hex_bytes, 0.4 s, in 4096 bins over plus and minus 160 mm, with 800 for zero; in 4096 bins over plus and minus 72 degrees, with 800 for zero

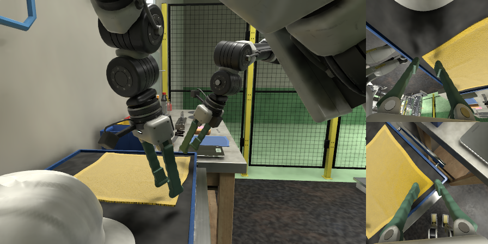R 25 225 760, -41 86 29, 64 5 77, 45. L -33 227 475, 23 96 17, -59 0 81, 45. Camera 1238, 0 18 98, 100 0 0

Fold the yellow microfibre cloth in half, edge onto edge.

7D5808987800800800A4182C80A978800800800A41
